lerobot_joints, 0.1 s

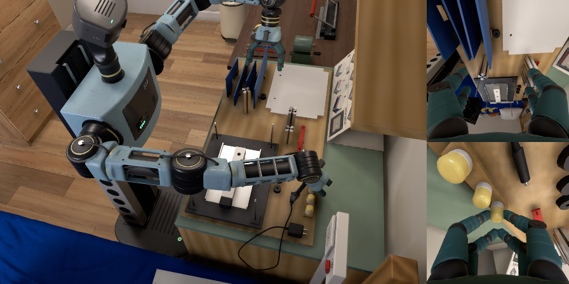R joints 89 2 -105 27 -61 62 50, 679 -34 852, 21 36 -91, -86 50 0, 14, tips 19 -17 131, 19 14 131, -19 5 130, -19 -5 130. L joints 131 73 -119 96 -58 92 19, 445 327 1005, -2 -36 -93, 100 -8 0, 100, tips 19 58 131, 19 -58 131, -19 -58 131, -19 58 131. Torso joints 610. Base. Camera 588 -615 1793, -23 56 -79, 96 27 -9
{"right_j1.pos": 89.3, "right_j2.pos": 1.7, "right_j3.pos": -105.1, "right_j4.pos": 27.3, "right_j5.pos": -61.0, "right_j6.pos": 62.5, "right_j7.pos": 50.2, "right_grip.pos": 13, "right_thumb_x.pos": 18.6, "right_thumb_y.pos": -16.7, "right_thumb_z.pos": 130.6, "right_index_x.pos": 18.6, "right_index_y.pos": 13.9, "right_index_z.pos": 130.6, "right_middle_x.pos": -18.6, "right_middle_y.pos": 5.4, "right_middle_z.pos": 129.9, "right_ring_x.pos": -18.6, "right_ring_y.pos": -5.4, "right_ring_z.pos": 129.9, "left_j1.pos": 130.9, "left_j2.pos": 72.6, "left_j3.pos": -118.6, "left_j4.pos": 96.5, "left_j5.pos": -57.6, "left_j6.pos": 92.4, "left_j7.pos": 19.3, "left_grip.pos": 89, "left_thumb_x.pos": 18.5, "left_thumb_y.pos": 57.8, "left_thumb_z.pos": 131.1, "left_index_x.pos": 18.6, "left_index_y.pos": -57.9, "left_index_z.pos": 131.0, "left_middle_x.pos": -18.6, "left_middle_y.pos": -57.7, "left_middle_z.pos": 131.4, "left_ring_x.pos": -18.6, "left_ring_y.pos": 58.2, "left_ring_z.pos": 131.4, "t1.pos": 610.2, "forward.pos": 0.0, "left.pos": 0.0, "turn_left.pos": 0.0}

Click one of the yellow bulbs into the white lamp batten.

{"right_j1.pos": 89.3, "right_j2.pos": 1.8, "right_j3.pos": -105.1, "right_j4.pos": 27.3, "right_j5.pos": -61.0, "right_j6.pos": 62.5, "right_j7.pos": 50.2, "right_grip.pos": 0, "right_thumb_x.pos": 18.6, "right_thumb_y.pos": -4.8, "right_thumb_z.pos": 126.6, "right_index_x.pos": 18.6, "right_index_y.pos": -3.7, "right_index_z.pos": 122.9, "right_middle_x.pos": -18.6, "right_middle_y.pos": -9.6, "right_middle_z.pos": 122.0, "right_ring_x.pos": -18.6, "right_ring_y.pos": 9.6, "right_ring_z.pos": 122.0, "left_j1.pos": 130.9, "left_j2.pos": 72.6, "left_j3.pos": -118.6, "left_j4.pos": 96.5, "left_j5.pos": -57.6, "left_j6.pos": 92.4, "left_j7.pos": 19.4, "left_grip.pos": 89, "left_thumb_x.pos": 18.5, "left_thumb_y.pos": 57.6, "left_thumb_z.pos": 131.0, "left_index_x.pos": 18.6, "left_index_y.pos": -58.2, "left_index_z.pos": 130.9, "left_middle_x.pos": -18.6, "left_middle_y.pos": -57.9, "left_middle_z.pos": 131.3, "left_ring_x.pos": -18.6, "left_ring_y.pos": 58.4, "left_ring_z.pos": 131.3, "t1.pos": 610.2, "forward.pos": 0.0, "left.pos": 0.1, "turn_left.pos": 0.0}
